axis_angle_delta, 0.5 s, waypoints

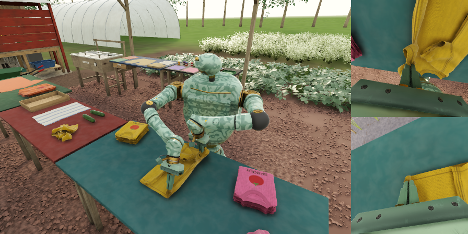R 650 -42 59, 48 6 -87, -20 -96 -17, 2. L 382 35 113, -23 12 -97, -31 -95 -4, 3. Base. Camera 1204 252 786, -80 -37 -48, -41 91 -2

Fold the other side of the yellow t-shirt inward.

right position: -0.5 -2.5 0.2; rotation: 0.98 -0.17 0.00 4.5; gripper: 0.0
left position: -1.3 -5.4 0.3; rotation: 0.39 -0.07 0.92 12.5; gripper: 0.2
base: 0.0 0.0 0.0
